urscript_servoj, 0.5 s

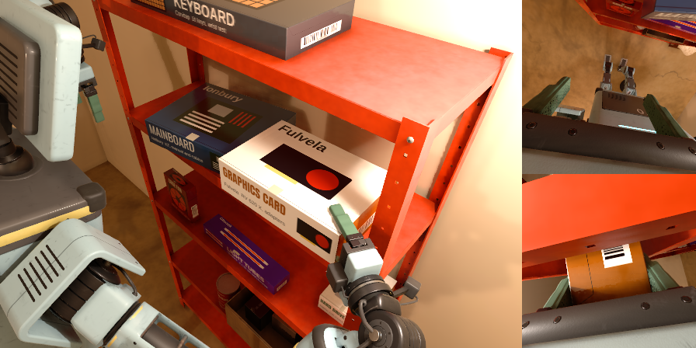R joints 38 58 37 83 -53 95 -133, 393 -517 1303, 52 85 -1, -1 -1 -100, 84. L joints 158 38 -91 113 -38 101 -100, 258 144 1337, 0 0 -100, 0 -100 0, 110. Torso joints 494. Camera -6 -733 1822, 53 53 -66, 70 -71 -1
servoj([0.6635, 1.0074, 0.6409, 1.4523, -0.9289, 1.6541, -2.3176]) # right
rq_move(60) # right
servoj([2.7492, 0.6633, -1.5946, 1.9778, -0.6558, 1.7641, -1.7417]) # left
rq_move(0) # left
set_torso([0.494])

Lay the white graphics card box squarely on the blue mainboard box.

servoj([0.7361, 1.0567, 0.5885, 1.4288, -0.8969, 1.6284, -2.2780]) # right
rq_move(83) # right
servoj([2.7481, 0.6637, -1.5951, 1.9787, -0.6560, 1.7633, -1.7419]) # left
